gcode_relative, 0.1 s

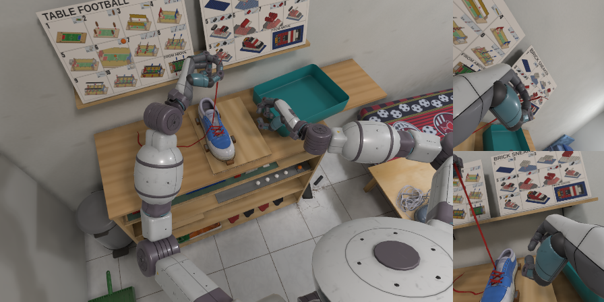R 792 -103 977, 52 63 -58, 85 -33 41, 3, tips 24 41 134, 26 75 136, 9 55 93. L 829 25 1235, 0 -100 -4, -99 1 -16, 0, tips 24 -51 133, 28 -65 135, 9 -56 79. Base. Camera 176 271 1826, 51 -20 -84, -37 -93 0

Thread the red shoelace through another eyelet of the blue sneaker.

T1 G91 G1 X0.0 Y0.0 Z0.0 A0.0 B0.0 C0.0 S3.1
T2 G91 G1 X10.0 Y27.1 Z-7.0 A5.6 B1.3 C1.0 S0.0
M100 (base) 0.1 -0.3 0.0
